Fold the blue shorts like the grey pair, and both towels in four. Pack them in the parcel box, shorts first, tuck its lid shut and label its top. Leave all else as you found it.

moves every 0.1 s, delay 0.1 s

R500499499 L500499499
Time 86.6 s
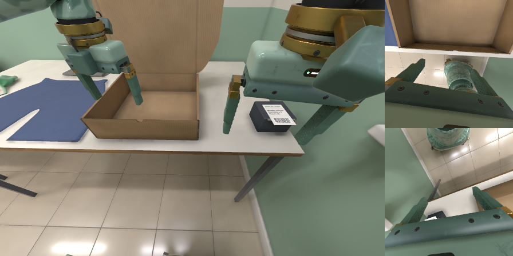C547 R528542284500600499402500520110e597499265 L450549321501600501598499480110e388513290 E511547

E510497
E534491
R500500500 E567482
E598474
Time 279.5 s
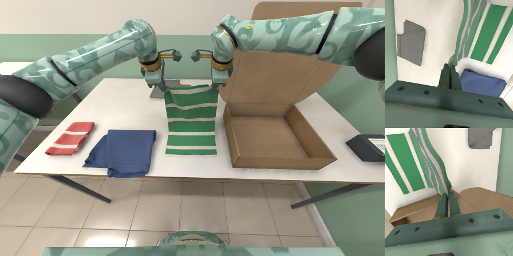C549 R521576372498592538501462592006e575516302 L468576372508592537499538407003e413539303 E500549

R500521514504500499500 L501521514504499501500
R500521510504500499500 L500521510504499501500
R500521506503501499500 L500521506503500501500
R500521499503501499500 L500521499503500500500
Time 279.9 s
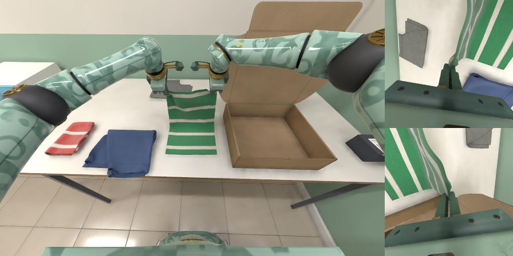C549 R521586379500591542500458591006e571523304 L468586379506591542499542409003e416545304 E500549

R500520493503500500500 L500521492503500500500
R500520485 L500520485503500500500
R500520481502500500500 L500520481502500500500
R500520479503500500500e511502498 L500520479502500500500
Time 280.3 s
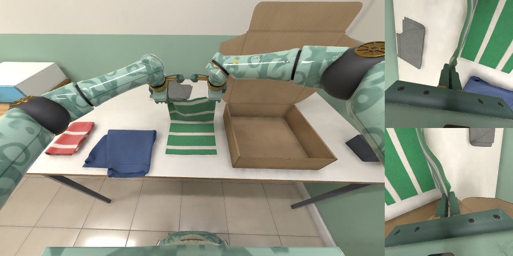C549 R521595376500589545501455589006e573527305 L468596376505589546499546411003e413551302 E500549

R500520479e509501498 L500519479502500500500
R499518481502499500500 L500518481
R500517483 L500517483501500500500
R500517483501500500500 L500518483501500500500
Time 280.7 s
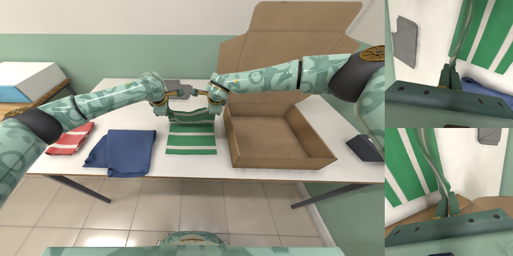C549 R521604368500587549500451587006e577528304 L468604368505588548499548412003e407556299 E500549

R500517483 L500517483
R500516483501500500500 L499516483502500500500
R500516484 L500515484
R500516484501500500500 L500515484501500500500
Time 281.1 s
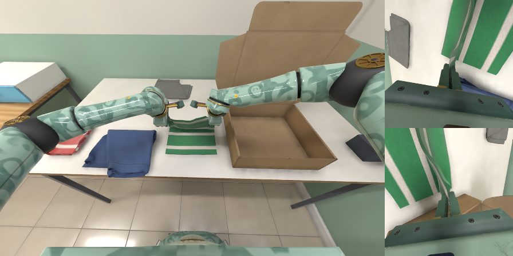C549 R521611361500587550500450587006e578531304 L468612361505587550499550413003e404561296 E500549

R500514484502500500500 L500514484501500500500
R500513484 L500513483502500499500
R499512484501500500500 L500512484
R499508490 L500508491
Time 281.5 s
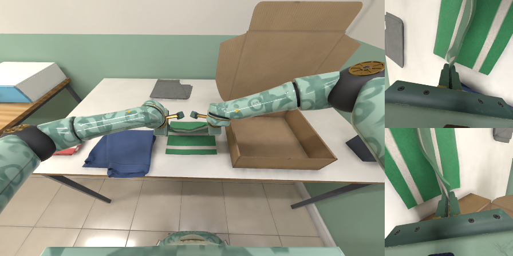C549 R521618354501585552500448585006e579534304 L468618354506586552499552414003e401565293 E500549

L500503497
hold
hold
R501504492501500500500 L501504493501500500500
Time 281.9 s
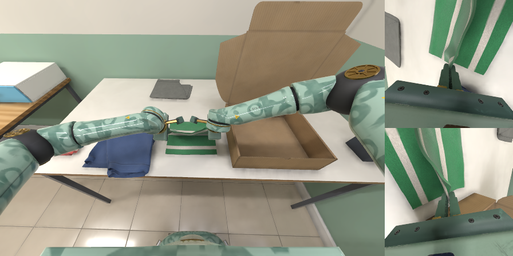C549 R520620351501585552500448585006e579535304 L468620352506585552500552414003e400566292 E500549

R502509485502500500500 L502509487502500500500
R502511483 L502511485
R502511485502500500500 L502511486502500500500
R502511487 L502510488502500500500
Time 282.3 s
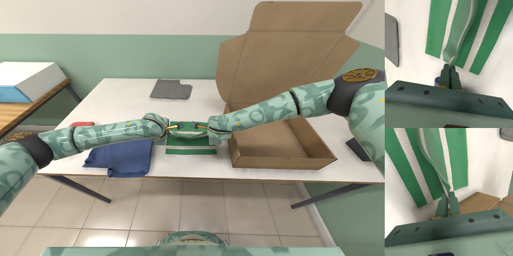C549 R521624347501584554500446584006e580537304 L469624347506585553500553415003e400569290 E500549

R501511487501500500500 L501510488502500500500
R501511488502500500500 L501510489502500500500
R500510489 L500510490502500500500
R500509491e496504501 L500509492
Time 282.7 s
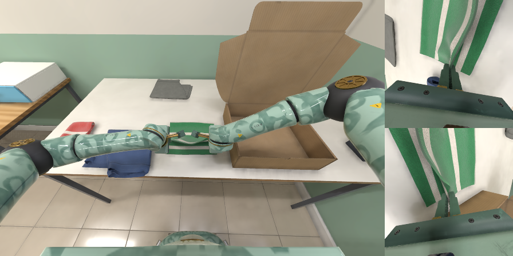C549 R522629341501583556500444583006e580541304 L469629342506583555500556417003e399572288 E500549

R500509492e495503501 L500509493
R500509493e492499502 L500509493
R500509494e488495503 L500509494
R500508495e487494503 L500509494
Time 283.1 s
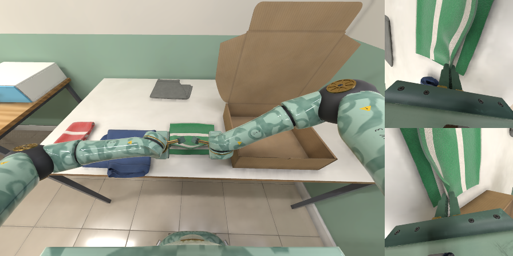C549 R522632338501583556501444583006e578542305 L469632340506582556499556417003e399575286 E500549

R500507496e490496502 L500507495
R500504497e494498501 L500504497
Re497498501
hold
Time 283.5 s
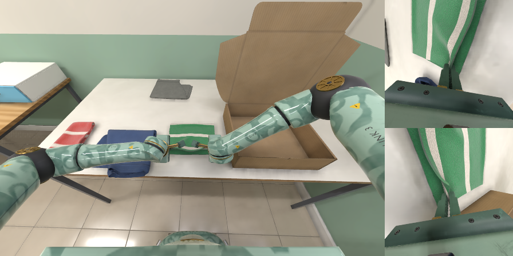C549 R522636336501583556501444583006e573540306 L469636338506582556499556417003e399576285 E500549

hold
hold
hold
L500499499500500500510
R500500499500500500505 L500500499499500500508
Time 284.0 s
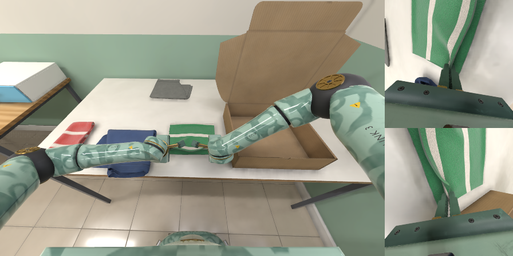C549 R522636336501583556501444583006e573540306 L469636337506582556499556417003e399576285 E500549

R500500499499500500500
R501499499499500500505 L500499499499500500503
R501499499
R500500498499500500500 L500499498499500500500
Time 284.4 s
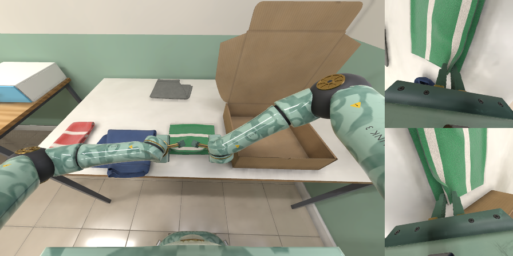C549 R522636336501583556501444583016e573539306 L469636337506583555499555417016e399576285 E500549

R500500495495500500500 L500500496496500500500
R500500492492500500503 L500500493493500500503
R500500488491500500500 L500500490491500501500
R500500485491500500500 L500500487490500501500
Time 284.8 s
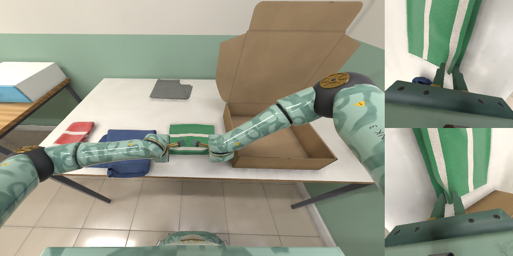C549 R522636334501587550501450587019e574539305 L469636335506586550499550414019e399575286 E500549

R500499484491500500500 L500500486490500500500
R500499484491500500503 L500499487491500500503
R500499486491500500500 L500498489491500500500
R500499488491500500503 L500498490491499500503
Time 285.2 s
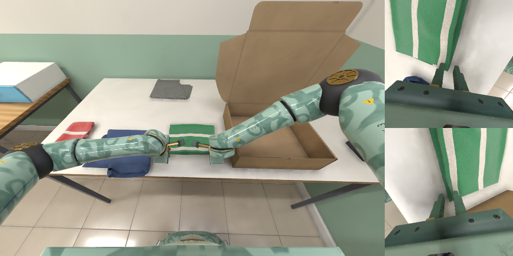C549 R522636328501592539501461592022e576537305 L469636331505592539499539408022e399573287 E500549

R500495491493500501500 L500497493492495499500
R499490494496500502503 L500495495493490498503
R500484495498500502500 L501492496494488497500
R501479495498499502503 L502490497494488497503
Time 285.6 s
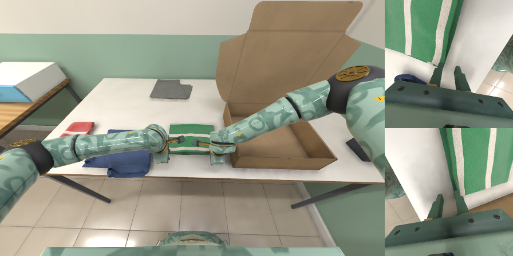C549 R522634323499596528501472596028e578535304 L469635327505596526507526404028e399572288 E500549

R501474495498499502500 L502487497494488498500
R500471496498500502503e511478494 L502485497494488498503
R501469497498500502500e511477493 L503485497494488497500
R501468497497499502503e512478492 L504486497493488497503
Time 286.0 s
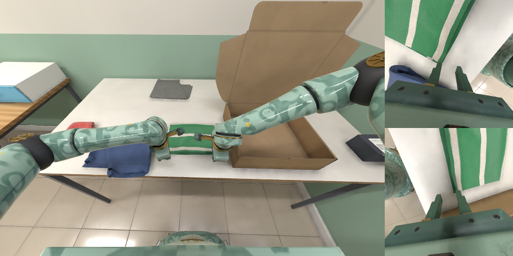C549 R522625322496596526501474597034e583527302 L470630326505598519524518404034e400568290 E500549

R502469497497499502500e513480491 L504486497493488497500
R502471498498500502503e512481491 L504486498494488497503
R502474498498500502500 L504489498494488498500
R503478499498500502500 L505492498494487498500
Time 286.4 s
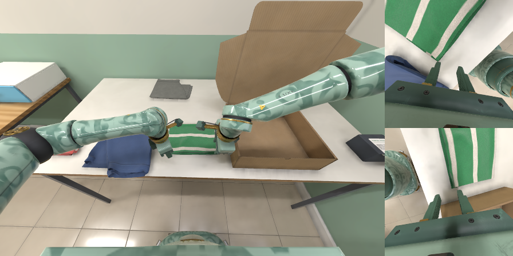C549 R523610320492597522501478597040e588518298 L472624324507599510544506410040e401565292 E500549

R504482499498500502500 L506494499496487499500
R506485499 L506495500499486501500
R509486499499499500500 L508495500500486502500
R512485500499499500503 L510495500499486502503
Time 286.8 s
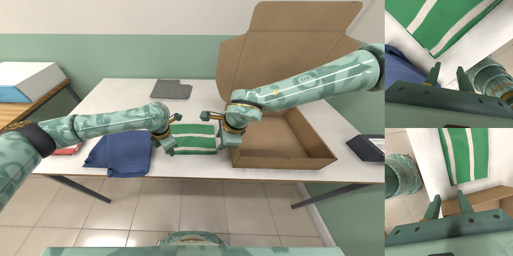C549 R524601320490597520501480598040e593514295 L474621324507600506561500421040e403562295 E500549

R515486499499500501500 L513496500499486503500
R518486499 L515496501500485503500
R522487499499500501500 L517496501500485502500
R524487499 L519496501500486502500
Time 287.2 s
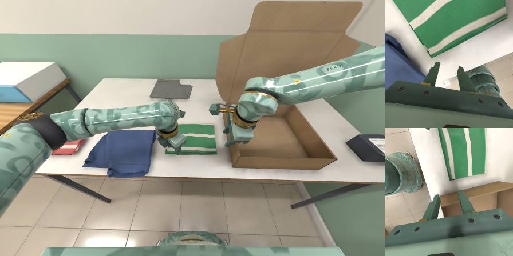C549 R531595320488598519501481598043e600511289 L480619324502600506577502436043e410559299 E500549

R526488499499500500500 L521497501499486502500
R528489499499500500504 L522497501499486502500
R530490500e526507478 L524497501500486502500
R532491499499500500500e527510476 L525497502500485502500
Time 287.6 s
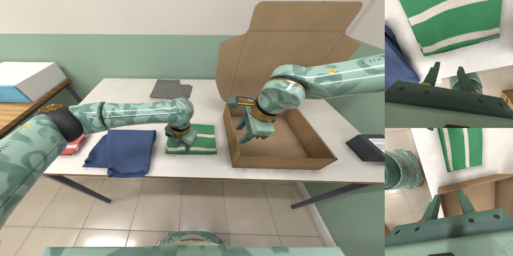C549 R542590320487598518501482598047e611510280 L489618325498600504589504455043e421556303 E500549

R534491499499500501500e525510474 L527497502500485502500
R535492500e525514473 L528497502500486502503
R537493500499500500500e522516474 L529498502500486502500
R538495499499500500503e519515474 L530499503500486502500
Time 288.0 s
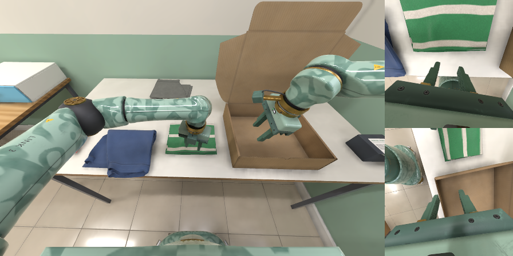C549 R557586320486598517501483599047e622516269 L501617326493600503597507476046e435554306 E500549

R539496499499500500500e518516473 L532498503500486502500
R537496499e515518476 L530498502500487501500
R523498499 L518499501500492500500
R508499500 L505499500501497500500
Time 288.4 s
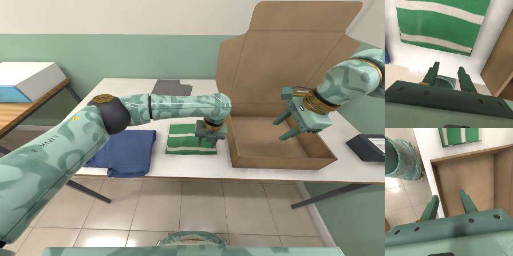C549 R574584319485598516500484599050e630523257 L514616327490599500599510497046e451552305 E500549

L499500500
hold
hold
hold
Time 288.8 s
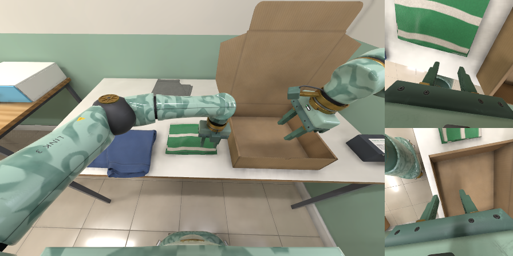C549 R576584319485598515500484599050e631524256 L516616327490599500599510499046e454551305 E500549

hold
hold
hold
hold
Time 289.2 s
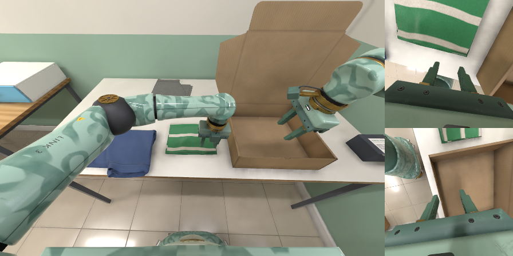C549 R576584319485598515501484599050e631524256 L516616327490599500599510499046e453551305 E500549

L500500501
hold
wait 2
B501500500
B504500500
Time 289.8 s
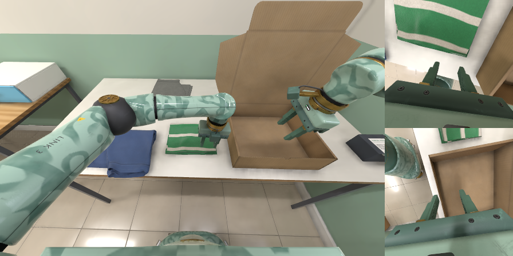C549 R576584319485598515501484599050e631524256 L516617328490599500599510499046e453552305 E500549

B509500500
B514500500
B518500500
B520500500
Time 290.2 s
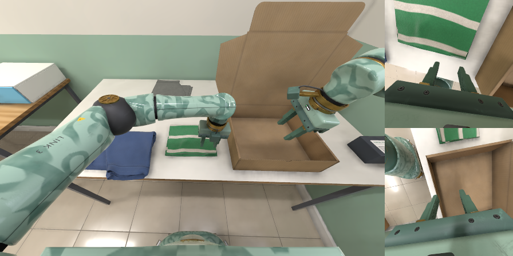C549 R576584320485598516501484599050e631524256 L516616328490599501599510499046e453552305 E500549

B522500500
B524500500
B524500500
B522500500
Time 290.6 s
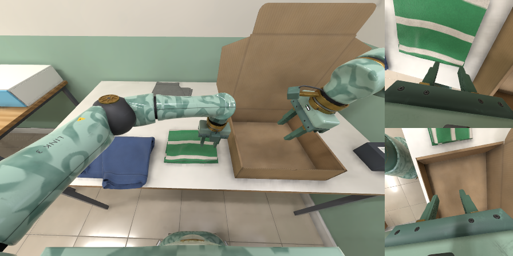C549 R576584320485598516501484599050e631524256 L516616328490599500599510499046e453552305 E500549

B520500500
B518500500
B514500500
B509500500
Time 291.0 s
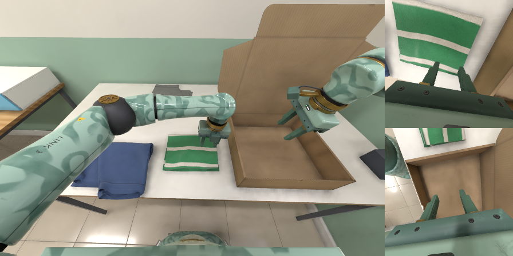C549 R576584319485598515501484599050e631524257 L516616328490599500599510499046e453552306 E500549

hold
L500499498500500500500
hold
hold
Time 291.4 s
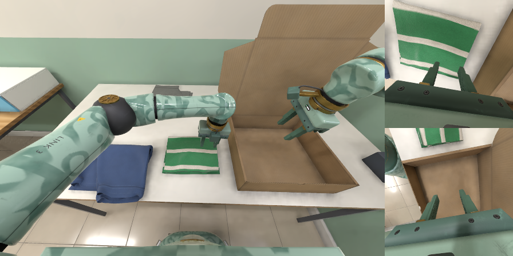C549 R576584320485598515501484599050e631524256 L516617328490599500599510499046e453552305 E500549

hold
hold
hold
L509514502500500501500
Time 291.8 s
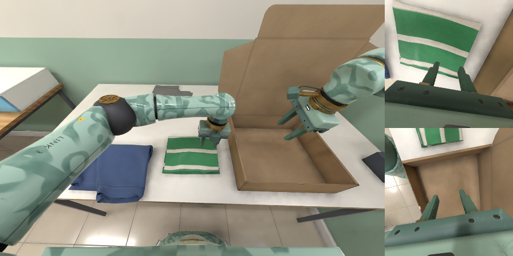C549 R576584319485598515501484599050e631524256 L516617328490599500599510499046e453552305 E500549

L518528506
L521531506500500501500
L518527505501500501497
L513523504501501501500
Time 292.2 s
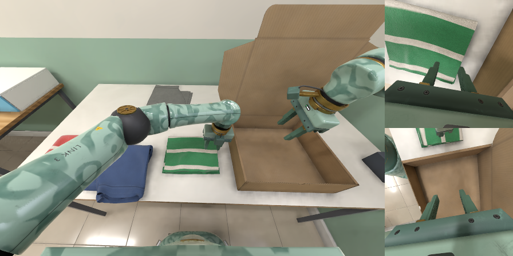C549 R576584319485598515501484599050e631524256 L520625329488599499599512499046e463558300 E500549

L509519503501501501500
L505515502501500501500
L502512501
L500510500
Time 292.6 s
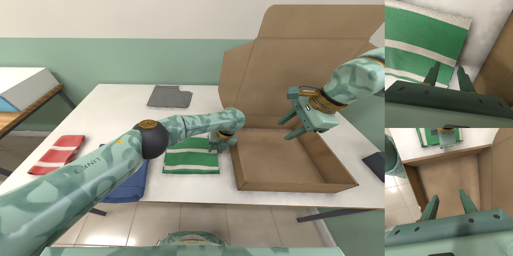C549 R576584319485598516501484599050e631524256 L525634331486599499599514499043e474562294 E500549

L500508500
L500507500501500500500
L501506500
L500504500
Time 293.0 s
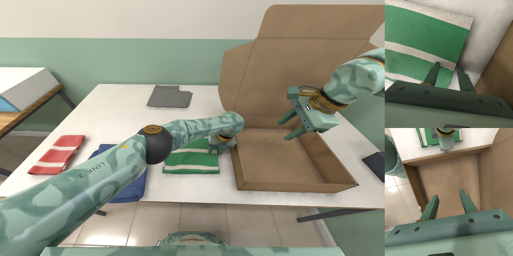C549 R576584319485598515501484599050e631524256 L526639331486599500599514499043e475564293 E500549

L500502499
hold
hold
L499502499500500501497
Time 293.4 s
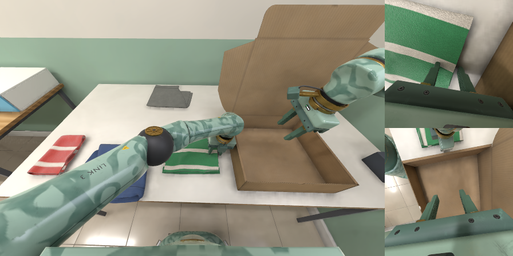C549 R576584320485598516501484599050e631524256 L526640331486599500599514499043e476565292 E500549

L498501499500500502493e502507496
L496501499e500510497
L496501499500500502496e500507497
L495501500e501505497
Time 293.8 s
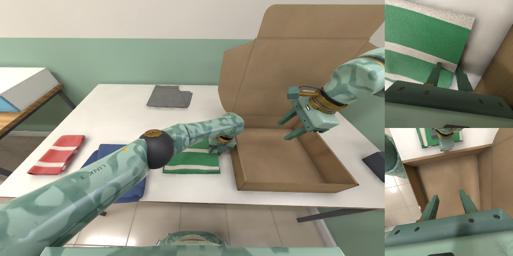C549 R576584319485598515501484599050e631524256 L525640331484599500599516499032e476567291 E500549

L495501500500500502495e500505498
Le500503499
L498501500500500501496
L497501500
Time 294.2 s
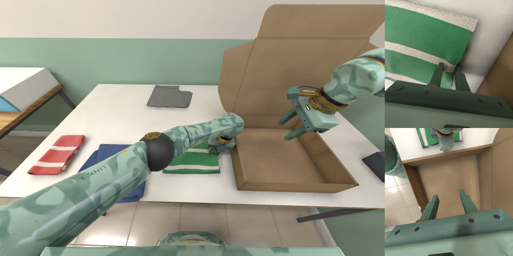C549 R576584319485598515501484599050e631524256 L524640331482598500598518499027e476568290 E500549

L497500499500500501493
L496500499500500502500
L497500500500500502494
L497500500
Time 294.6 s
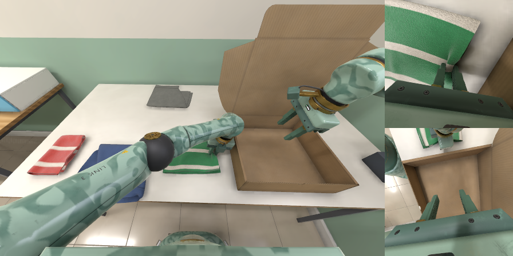C549 R576584319485598515501484599050e631524256 L523640331480598500598520499014e476568290 E500549

L497500500500500501493
hold
L498500500500500501494
L498500499500500501494
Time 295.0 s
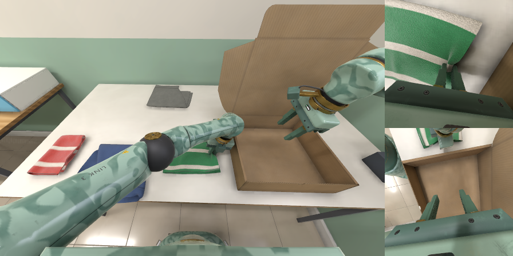C549 R576584319485598516501484599050e631524256 L522640331478598500598522499012e476568290 E500549

L498500499500499501494
hold
hold
hold
L497495500500500499500e490497507
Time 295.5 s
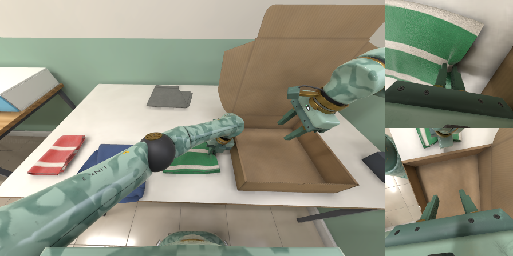C549 R576584319485598516501484599050e631524256 L521640331477597500597523500012e477568290 E500549

L495489500500500498500
L493487500
L493487499500500498500
L494487499
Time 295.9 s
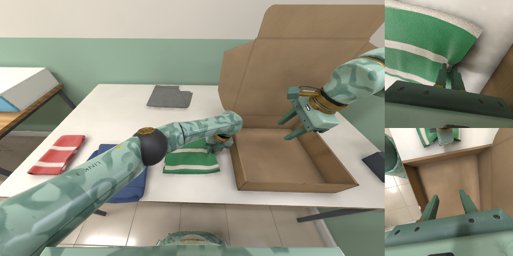C549 R576584319485598515501484599050e631524256 L520636331479598501598521500012e471567294 E500549

L494487499499500499500
L493487500499500499500
L494488500500500498500
L496493499
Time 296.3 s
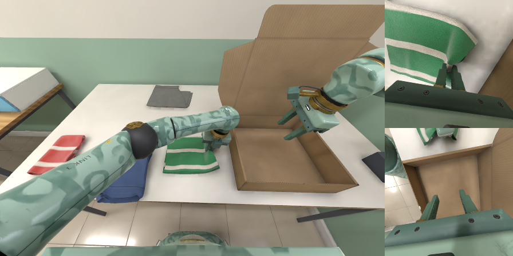C549 R576584319485598515501484599050e631524256 L517631331481598500598519500012e464566298 E500549

hold
hold
hold
L500499500
